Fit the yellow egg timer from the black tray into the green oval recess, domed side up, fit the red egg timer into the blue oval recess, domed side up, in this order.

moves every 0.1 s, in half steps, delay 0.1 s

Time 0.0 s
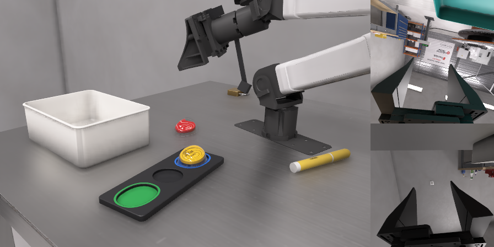C519 R499535451417536542458508409075 L573536248420530448555502417075

hold
R497498495501496496500
R491496483503490487500
R483494469504484478500
R478492460507476475500
R473496456507474472500
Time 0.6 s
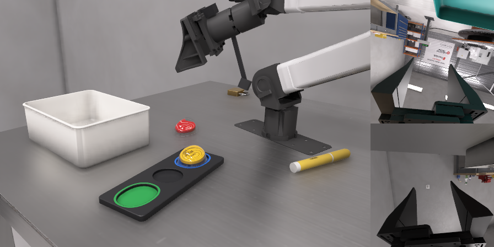C519 R497535446417543536467513407075 L573536248420530448555502417075

R471500452508474471500
R471502449509472469500
R473502451509472469500
R474500452508474471500
R475500450508474471500
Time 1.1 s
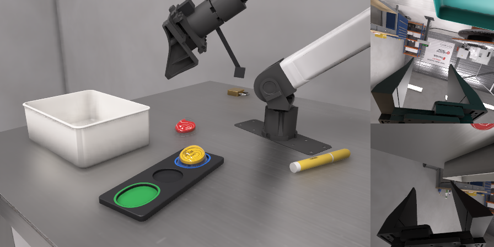C519 R491536435422559521491523403075 L573536248420530448555502417075

R478500447509472469500
R481502447509474469500
R485504448509474469500
R490502449508472471500
R494500449508472471500
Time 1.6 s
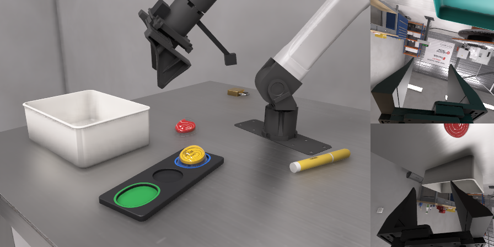C519 R485537421437577508522527406075 L573536248420530448555502417075

R498500448508472471500
R501500447509474472500
R505500448509472472500
R509500446508472471500
R512500443506472469500
